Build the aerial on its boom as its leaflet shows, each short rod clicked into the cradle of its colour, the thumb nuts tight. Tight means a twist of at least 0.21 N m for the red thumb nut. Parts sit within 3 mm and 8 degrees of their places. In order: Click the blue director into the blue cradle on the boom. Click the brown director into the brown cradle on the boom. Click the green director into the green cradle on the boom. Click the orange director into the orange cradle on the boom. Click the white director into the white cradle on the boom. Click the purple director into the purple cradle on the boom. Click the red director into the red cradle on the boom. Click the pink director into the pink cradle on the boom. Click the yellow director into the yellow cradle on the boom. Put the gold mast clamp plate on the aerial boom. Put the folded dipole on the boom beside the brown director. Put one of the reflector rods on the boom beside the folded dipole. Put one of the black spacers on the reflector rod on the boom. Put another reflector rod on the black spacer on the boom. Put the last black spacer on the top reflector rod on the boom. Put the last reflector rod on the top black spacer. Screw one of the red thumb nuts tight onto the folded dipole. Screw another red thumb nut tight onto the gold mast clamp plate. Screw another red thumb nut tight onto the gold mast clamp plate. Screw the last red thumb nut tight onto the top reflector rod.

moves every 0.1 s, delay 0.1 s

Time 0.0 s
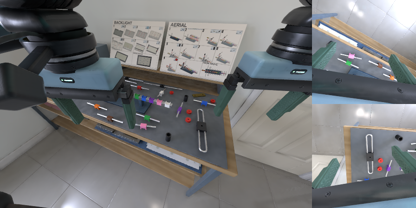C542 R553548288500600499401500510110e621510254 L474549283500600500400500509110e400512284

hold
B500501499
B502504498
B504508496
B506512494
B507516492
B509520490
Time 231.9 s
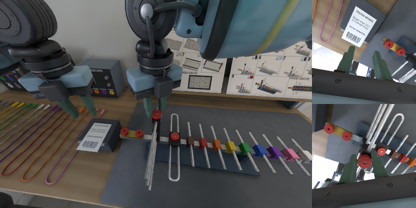C542 R501558299500600500588500547029e575505277 L451559298500600500598500520038e381527276

R507499481
R510499484
R508499494
R501500509
R493501519
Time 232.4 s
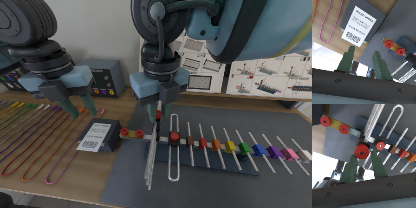C542 R504558296500600500588500548030e579504276 L451559298500600500598500520038e381528276

R491501517
R492501506501500500503
R498500497501495500500
R505499492500488500500
R506500494500485500500
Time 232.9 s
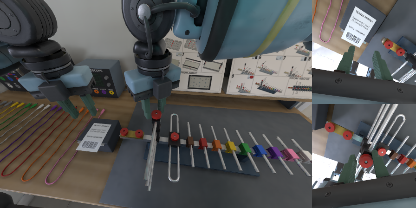C542 R502558297500600500584500555033e577505277 L451559298500600500598500520038e381528276

R503500498500485500467e504501500
R501500500500489500500
R500500500
hold
hold
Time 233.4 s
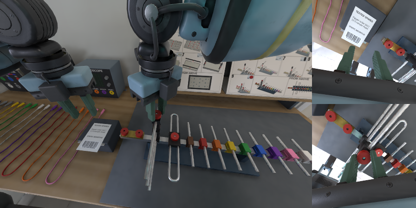C542 R503558297500600500574500567027e578506277 L451559298500600500598500520038e381528276

R500500500500505500500
R500500500500511500500
R500500500500515500500
R500500500500516500500
R500500500500516500500
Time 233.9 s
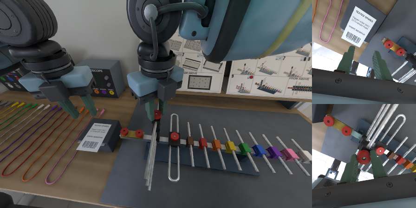C542 R503558297500600500584500554027e578505277 L451559298500600500598500520038e381528276

R500500500500515500500
R500500500500512500500
R500500500500508500500
R500500500500506500500
R500500500500506500500
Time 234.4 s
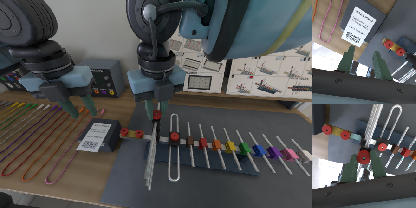C542 R503558297500600500593500536027e577503276 L451559298500600500598500520038e381528276

R500500500500506500500
R500500500500506500500
R500500500500506500500
R500500500500506500500
R500500500500499500500
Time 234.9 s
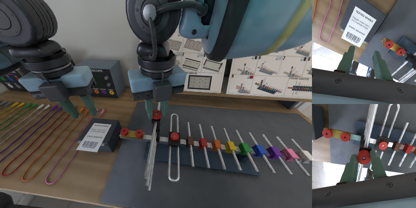C542 R503558297500600500596500527027e577503275 L451559298500600500598500520038e381528276

hold
hold
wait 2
R500500500500499500512
hold
hold
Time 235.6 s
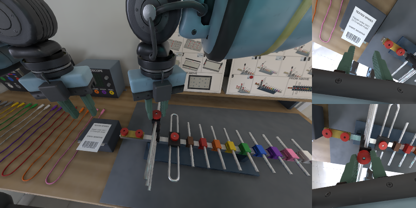C542 R503558297500600500596500529032e577503275 L451559298500600500598500520038e381528276

hold
R500497500
R502487500
R510477498
R530472495
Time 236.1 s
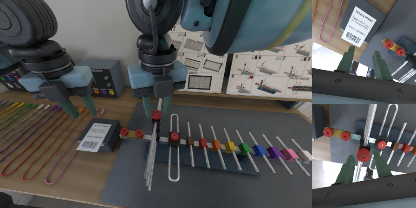C542 R504553297500600500596500529039e579501274 L451559298500600500598500520038e381528276

R549472492
R559477490
R557484490e549500476
R543489493
R526493496
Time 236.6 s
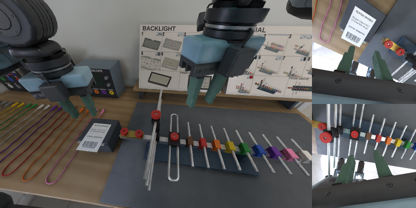C542 R530542292500600500596500529039e599500265 L451559298500600500598500520038e381528276

R511497498
hold
R500500500
hold
hold
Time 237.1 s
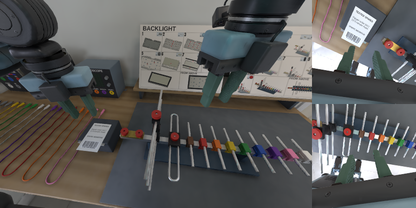C542 R535541292500600500596500529039e605500262 L451559298500600500598500520038e381528276

hold
hold
hold
hold
hold
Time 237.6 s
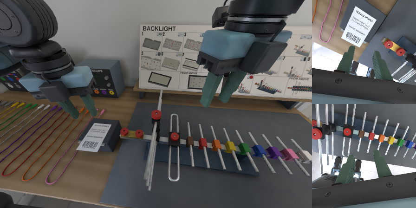C542 R534541292500600500596500529039e605500262 L451559298500600500598500520038e381528276

done
